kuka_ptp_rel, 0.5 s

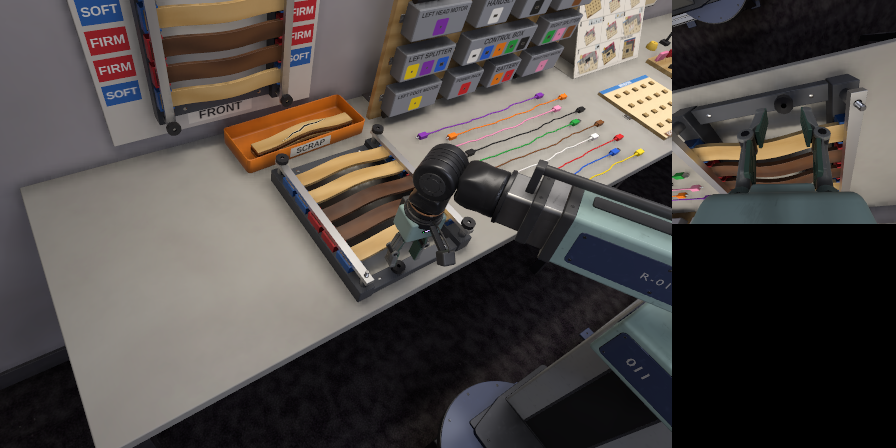R joints 64 82 19 19 0 -82 -144, 264 -444 834, 0 0 -100, 99 -17 0, 43. Torso joints 638. Base. Camera 726 -148 1517, -43 -47 -77, -84 53 14

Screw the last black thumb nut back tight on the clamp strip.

PTP_REL {A1 -0.01, A2 -0.93, A3 0.5, A4 0.5, A5 0.00, A6 0.92, A7 0.02}
